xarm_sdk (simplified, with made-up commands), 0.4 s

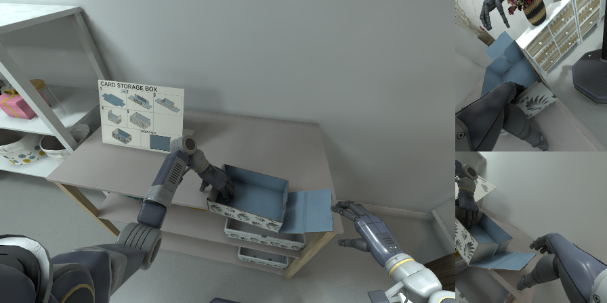R 380 -255 939, 49 27 -83, 81 22 55, 78, tips 15 4 127, 21 95 127, 4 99 126, -12 97 122, -28 97 106. L 494 128 818, 2 2 -100, 19 98 2, 96, tips 15 12 123, 21 -105 125, 4 -107 125, -13 -107 121, -28 -104 102. Base. Camera 108 15 1463, 69 12 -72, 17 -99 0
right.set_servo_cartesian([380.1, -254.9, 938.9, 146.4, -6.5, 109.4])
right.set_gripper_position(691)
right.move_thumb(15.2, 3.9, 126.9)
right.move_index(21.0, 94.6, 127.0)
right.move_middle(4.0, 99.4, 125.7)
right.move_ring(-12.4, 97.2, 121.7)
right.move_little(-27.8, 96.6, 106.3)
left.set_servo_cartesian([494.3, 128.4, 818.0, 178.8, 0.9, 169.3])
left.set_gripper_position(850)
left.move_thumb(15.0, 12.3, 123.0)
left.move_index(21.0, -104.8, 124.5)
left.move_middle(3.9, -106.7, 125.1)
left.move_ring(-12.8, -107.0, 121.2)
left.move_little(-28.1, -104.3, 102.2)
base.move(0.0, 0.0, 0.0)

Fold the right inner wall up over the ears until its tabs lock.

right.set_servo_cartesian([362.6, -291.9, 881.0, 153.6, -12.3, 107.1])
right.set_gripper_position(658)
right.move_thumb(15.0, 1.6, 123.9)
right.move_index(21.0, 94.6, 125.3)
right.move_middle(4.1, 92.6, 124.7)
right.move_ring(-12.4, 89.6, 121.7)
right.move_little(-27.7, 92.0, 108.0)
left.set_servo_cartesian([492.7, 128.9, 805.0, 175.9, -0.2, 169.3])
left.move_thumb(15.1, 12.4, 123.2)
left.move_index(21.2, -106.4, 124.0)
left.move_middle(2.1, -105.3, 127.2)
left.move_ring(-12.7, -107.2, 121.2)
left.move_little(-28.2, -103.7, 102.1)
